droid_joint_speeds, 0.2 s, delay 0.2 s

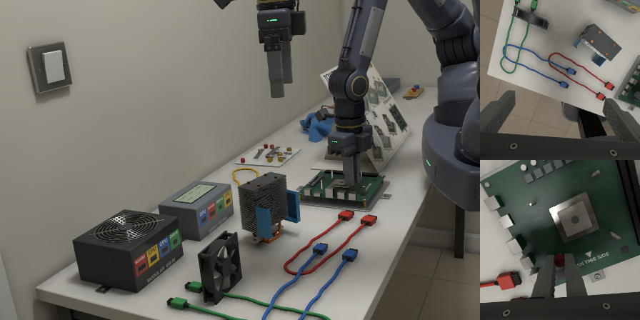R joints -48 56 -18 116 -3 22 75, 339 2 53, 0 0 -100, -58 -81 0, 11. L joints -11 13 -15 88 -17 78 0, 444 303 342, 0 0 -100, 0 -100 0, 110. Torso joints 565. Base. Camera 320 1186 500, 22 -93 -31, -98 -20 -10

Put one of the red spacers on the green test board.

[0.01, 0.07, 0.01, 0.00, 0.01, -0.07, 0.00, 0.93, 0.00, 0.00, 0.00, 0.00, 0.00, 0.00, 0.00, 0.00, 0.000, 0.000, 0.000, 0.00]
